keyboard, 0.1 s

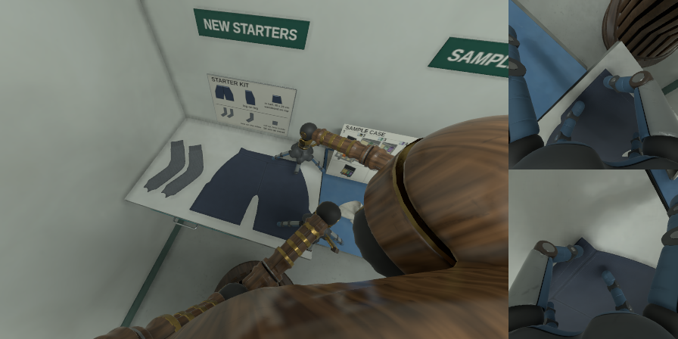R 254 908 630, 0 100 -1, -29 -1 -96, 59, tips 0 -39 179, 146 0 158, 0 39 179, -146 0 157. L 258 907 233, 0 100 0, -29 0 -96, 60, tips 0 40 179, 146 0 157, 0 -39 179, -146 0 157. Base. Head -22 56. Camera 1738, 0 83 55, 100 0 0

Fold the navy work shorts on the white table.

R> f1 L> f1
